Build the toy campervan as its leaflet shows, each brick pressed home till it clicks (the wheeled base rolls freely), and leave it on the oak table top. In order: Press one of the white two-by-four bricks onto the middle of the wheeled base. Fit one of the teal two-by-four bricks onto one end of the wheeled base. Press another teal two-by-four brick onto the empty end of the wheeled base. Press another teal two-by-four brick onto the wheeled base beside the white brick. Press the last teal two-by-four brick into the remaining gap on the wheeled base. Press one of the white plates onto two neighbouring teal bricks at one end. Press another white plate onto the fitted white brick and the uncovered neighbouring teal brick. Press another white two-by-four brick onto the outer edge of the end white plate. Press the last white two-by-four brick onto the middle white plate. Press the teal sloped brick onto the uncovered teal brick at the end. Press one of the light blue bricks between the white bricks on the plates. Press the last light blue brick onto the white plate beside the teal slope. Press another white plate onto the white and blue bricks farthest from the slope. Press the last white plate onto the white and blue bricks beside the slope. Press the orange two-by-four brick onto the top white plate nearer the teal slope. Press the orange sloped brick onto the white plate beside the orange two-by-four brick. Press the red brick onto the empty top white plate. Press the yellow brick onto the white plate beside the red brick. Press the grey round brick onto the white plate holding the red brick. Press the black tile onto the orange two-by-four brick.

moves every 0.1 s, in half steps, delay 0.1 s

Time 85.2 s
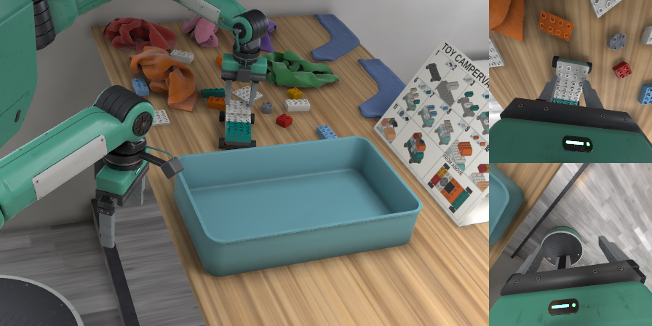C535 R469701488500600500473500404110e407659419 L519737658498600500600502501073e447672712

L459496397500514498500
L453500382500516498500e551484463
L452500380500516498500e557480455
L452504378500516498500
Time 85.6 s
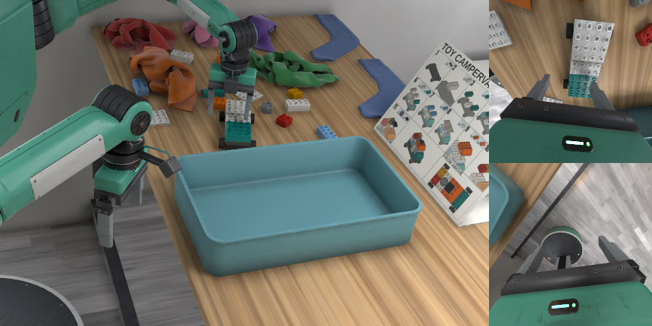C535 R469701487500600500473500404110e407659419 L511737636499600500600501491080e455669706

L453514382500516500500
L458530395500514500500
L464542412498512500500
L476538442498508499500e538504460
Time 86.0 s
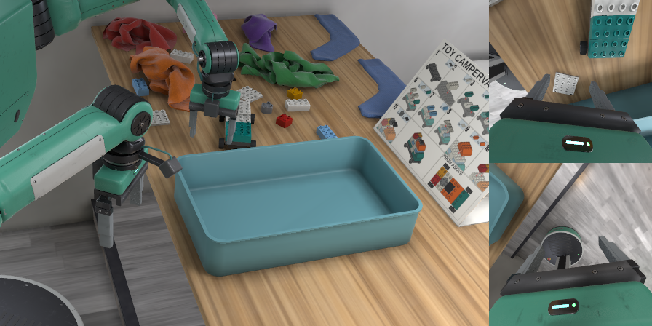C535 R469701487500600500473500404110e407659419 L503740615500600501598501481080e465669697

L487524470
hold
L498502499
hold
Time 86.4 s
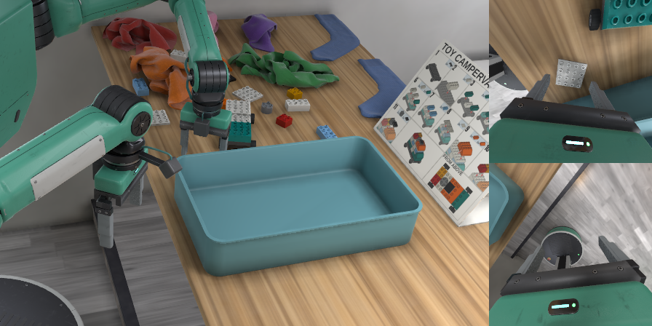C535 R468701487500600500473500404110e407659419 L500746606500600500597500477080e470670692

L498500500500502500500
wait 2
L498498500
hold
L498504500
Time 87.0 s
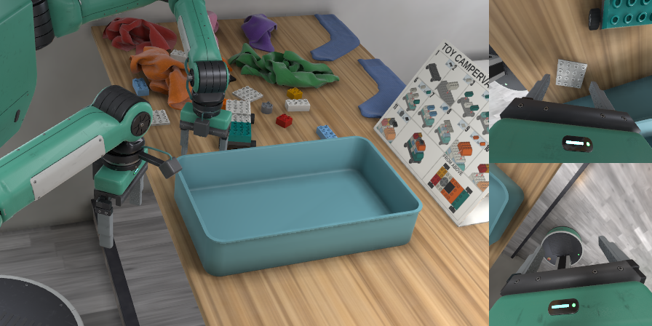C535 R468701487500600500473500404110e407659419 L500746606500600500597500476080e470670692

L499514502
L499524502
L499530502
L499530502
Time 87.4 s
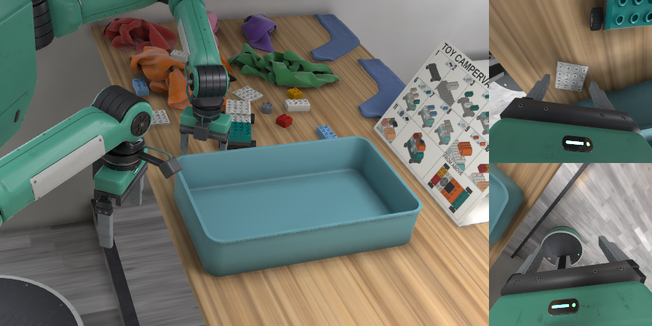C535 R468701487500600500473500404110e407659419 L500750607500600500597500477080e471671691

L498524500
L498514499
L498506499500500500500
L498502500
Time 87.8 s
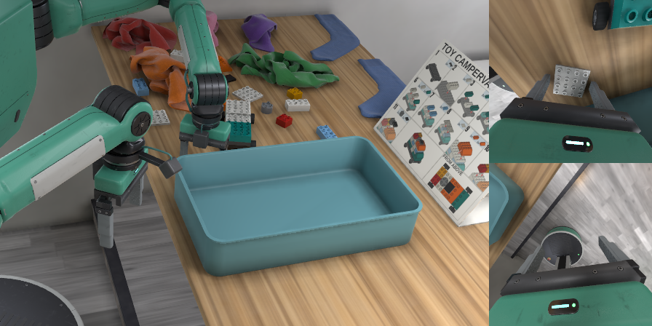C535 R469701487500600500473500404110e407659419 L500755607500600500597500477080e471673691

hold
hold
L498498500500500500460
L498498500500500500460
L498498500500500500460
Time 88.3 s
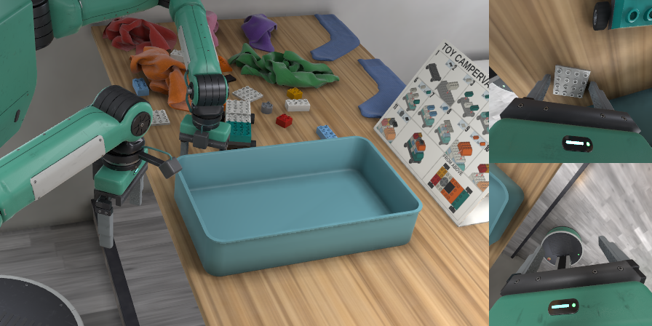C535 R468701487500600500473500404110e407659419 L500755607500600500597500477067e471673691

L498498500500500500490
L498498500500500500490
L500498500500500500490
hold
L498498499
hold
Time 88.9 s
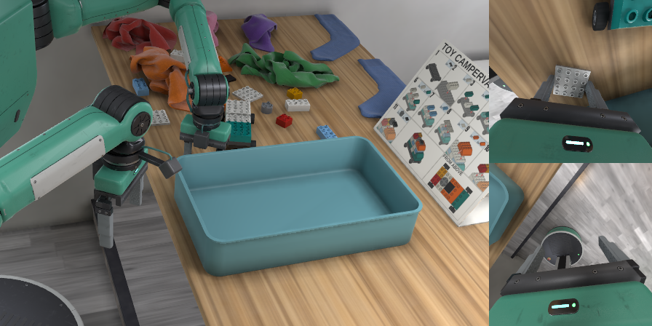C535 R469701487500600500473500404110e407659419 L500755607500600500597500477063e471673691

hold
hold
L498490500
L498478500
L500452502
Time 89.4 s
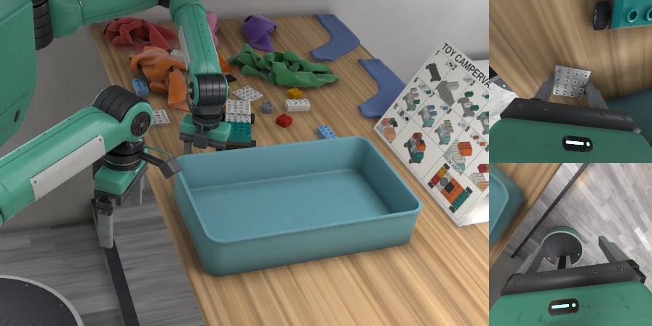C535 R469701487500600500473500404110e407659419 L500754607500600500597500477063e471673691

L502432510500498500500
L513426530500494500500e477472524
L527436551500490500500
L543458576500484500500
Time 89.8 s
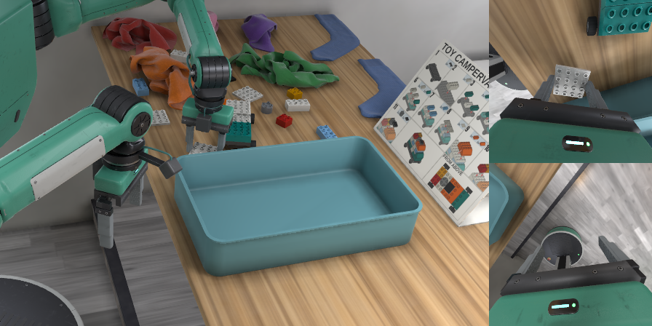C535 R468701487500600500473500404110e407659419 L502742610500600500598500478063e468669694

L554480594500480500500
L558494603502478500500
L558498603502478500500
L548498587502482500500e473502523
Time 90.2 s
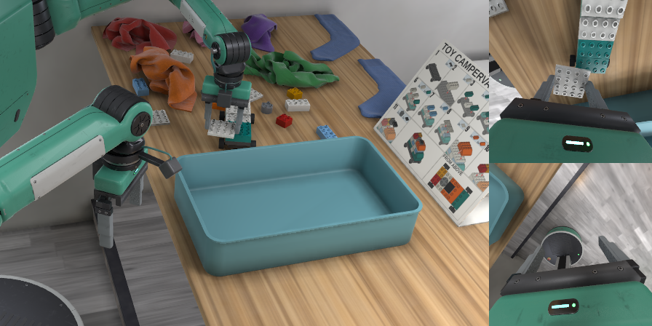C535 R469701487500600500473500404110e407659419 L512737628499600500600500491063e459669703

L536500565500486498500e484500512
L522502538501492498500
L508508517502496500500
L501506504
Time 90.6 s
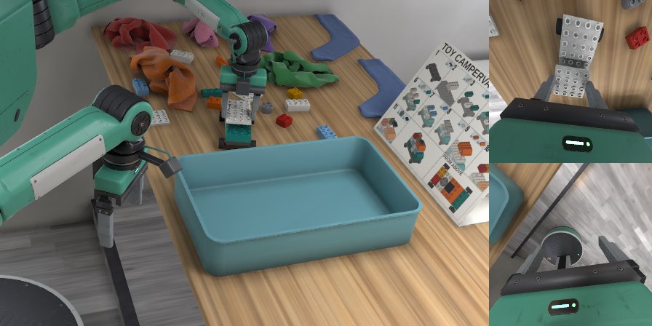C535 R469701487500600500473500404110e407659419 L520737643500600500600500502063e454670707

hold
hold
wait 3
L497498503
L498500507
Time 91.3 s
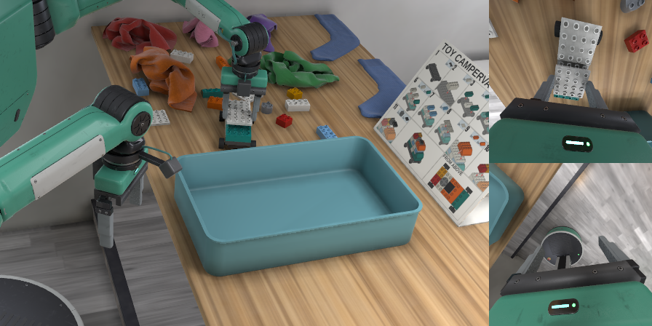C535 R469701487500600500473500404110e407659419 L521738643500600500600500503063e454670707

L498506507
L499510502
L498508500
L498502500
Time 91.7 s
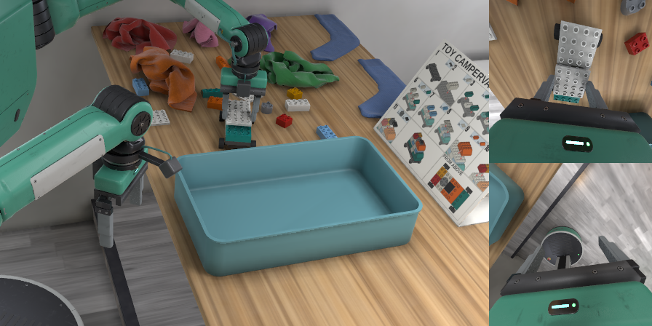C535 R469701487500600500473500404110e407659419 L521740644500600500600500503063e454671707

L499500502
L499500502
L499500502
L497500503
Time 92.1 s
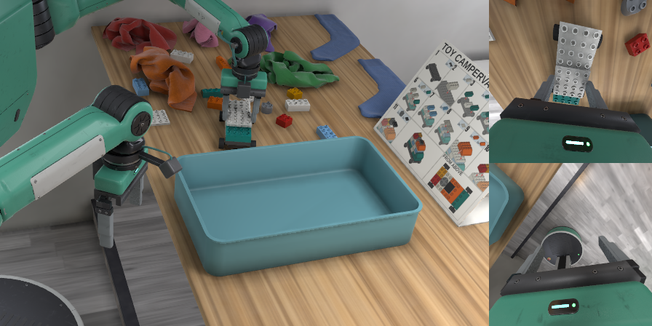C535 R469701487500600500473500404110e407659419 L521741645500600500600500503063e454671707

hold
L494500501
L494500499
L492500500
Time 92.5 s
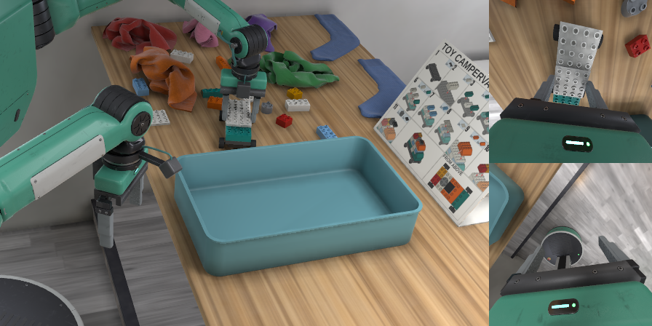C535 R469701487500600500473500404110e407659419 L521741646500600500600500502063e453671708

L496504501
L498508500
L500510500500500500500
hold
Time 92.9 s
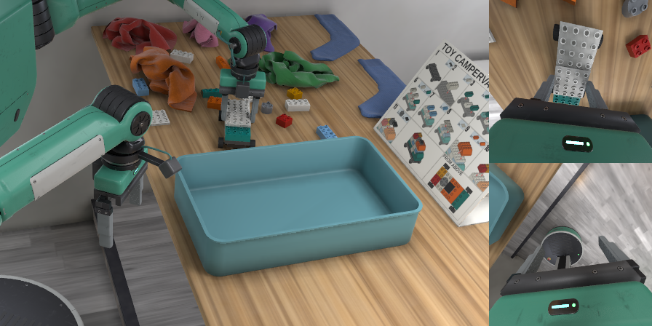C535 R468701487500600500473500404110e407659419 L520741645500600500600500502063e453672708

hold
hold
hold
L499504502
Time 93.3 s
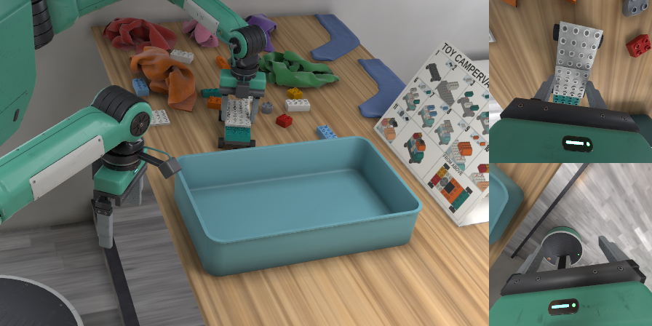C535 R468701487500600500473500404110e407659419 L520741645500600500600500502063e453672707

L499498502500500500516
hold
hold
hold
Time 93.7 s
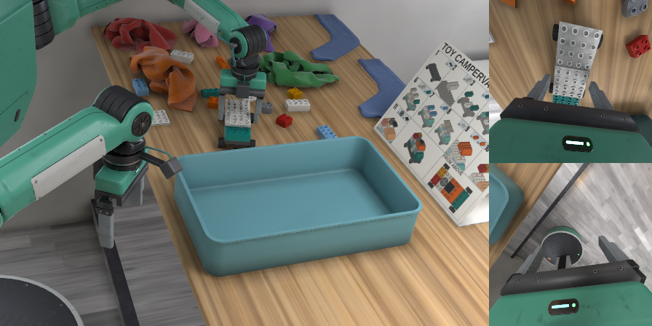C535 R469701487500600500473500404110e407659419 L520741646500600500600500502079e453672708

L498492499
L498476500
L500462500
L498470500
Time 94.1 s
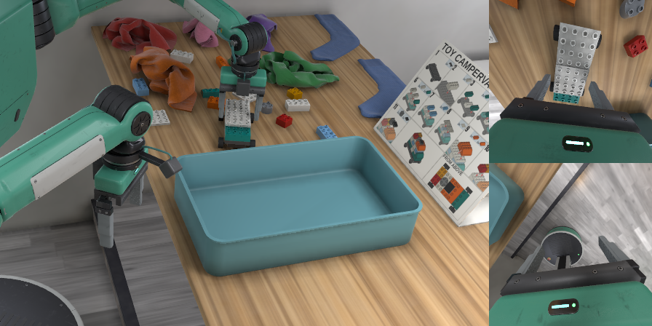C535 R469701487500600500473500404110e407659419 L520737646500600500600500502079e453671708

hold
hold
L500498498500500500460
hold
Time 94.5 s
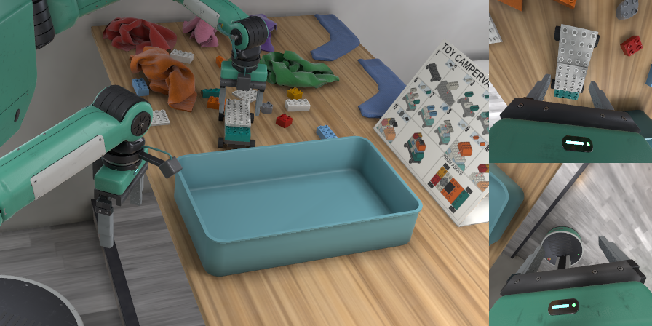C535 R469701487500600500473500404110e407659419 L520736646500600500600500502079e453671708

L498498499
hold
hold
L498506500
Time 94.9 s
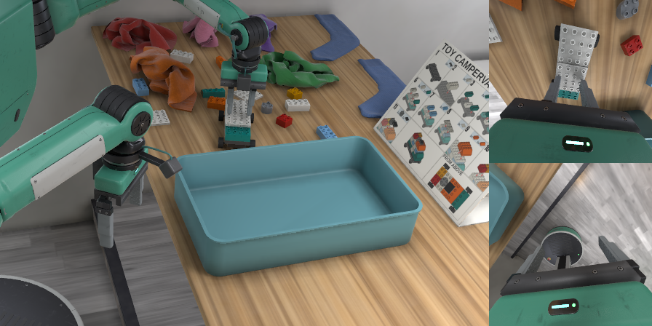C535 R469701487500600500473500404110e407659419 L520736646500600500600500502039e453671708

L498516500
L498526499500500498500
L498532499501500496500
L496536501501500496500
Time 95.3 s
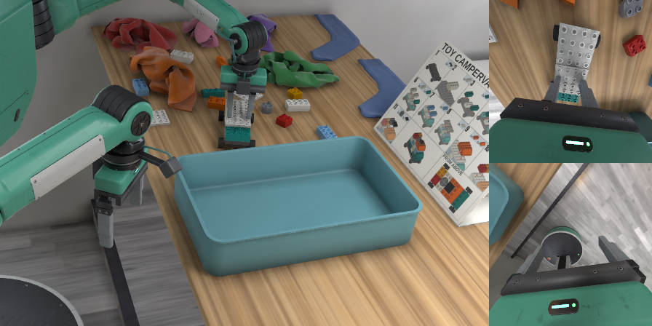C535 R468701487501600500473500404110e407659419 L521739645502600500600498502039e453671708

L497546503
L497546505
hold
L498544507499500506500
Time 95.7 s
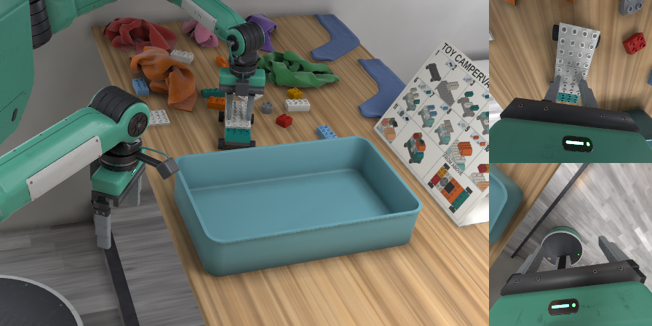C535 R468701487501600500473500404110e407659419 L521739645503600500600497502039e453672708

L498542507500500510500e512502491
Le509500494
L496542507
hold
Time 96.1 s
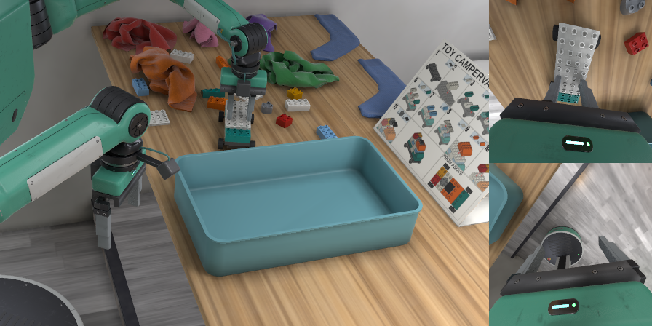C535 R468701487501600500473500404110e407659419 L521739645500600500600500502038e454671707

L496542509499500506500
hold
hold
L496542507
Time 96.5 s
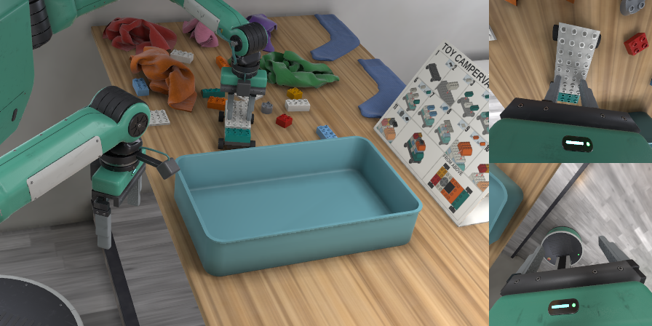C535 R468701487501600500473500404110e407659419 L521739645500600500600500502038e454671707

hold
hold
hold
L496540507
L496532507
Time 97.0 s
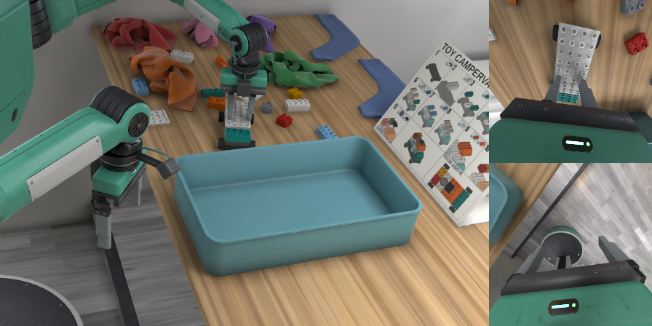C535 R468701487501600500473500404110e407659419 L521739645500600500600500502038e454671707

L496522507
L496504507
L498486509501500504540
L508480515500498502540
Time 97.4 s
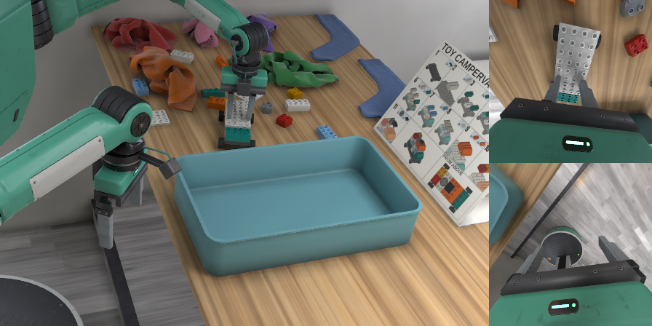C535 R469701487500600500473500404110e407659419 L521739646499600500600501502039e454671707

L521482526500496502533
L540490546500494500500
L558496562500492500500
L572498577500490498500
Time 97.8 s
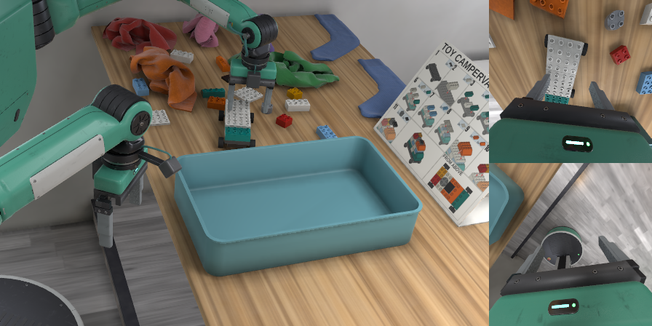C535 R468700487500600500473500404110e407659419 L529737655498600500600502507080e454671707

L578500584500490498500e522496482
L579500588501490498500e527492477
L580498585501490498500
L580506584501488498500
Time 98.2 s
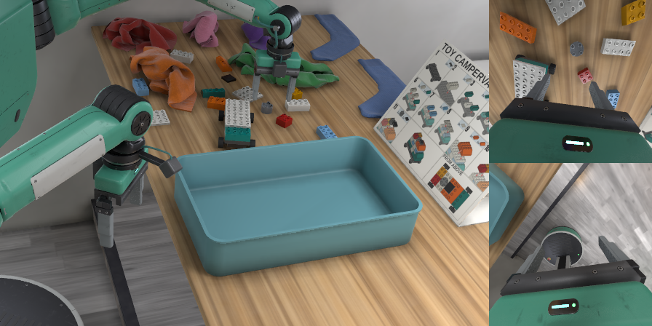C535 R469701487500600500473500404110e407659419 L546737673498600500599502514080e459670703

L578520582501488498500
L567534572501492496500
L553540557501494496500
L533532535501496498500
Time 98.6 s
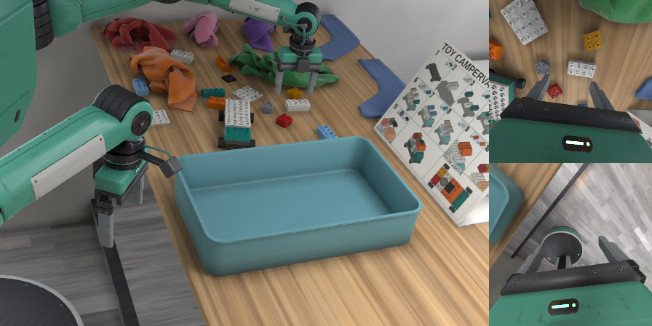C535 R469701487500600500473500404110e407659419 L559742687499600499598501520080e466672696

L516520517
L505506505501498498500
hold
hold
